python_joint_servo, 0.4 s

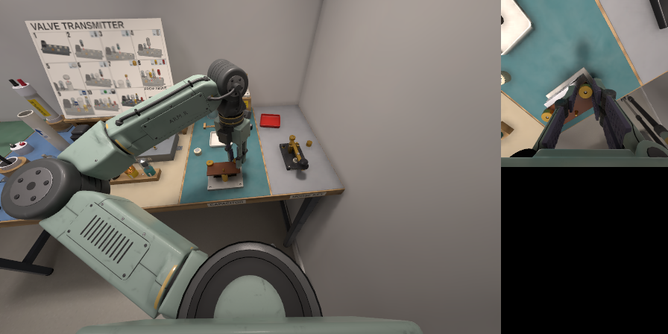R joints -68 98 70 121 -108 -103 154, 608 43 81, 0 0 -100, -52 -86 0, 27. Torso joints 607. Base. Camera 233 -1 482, 64 -1 -76, -1 -100 0
arm.servo_j([-1.189, 1.707, 1.216, 2.119, -1.883, -1.793, 2.696])
arm.gripper.move(0.027)
torso.move(0.607)
base.move(0.000, 0.000, 0.000)

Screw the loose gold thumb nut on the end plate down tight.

arm.servo_j([-1.226, 1.816, 1.273, 2.120, -1.938, -1.684, 1.895])
arm.gripper.move(0.030)
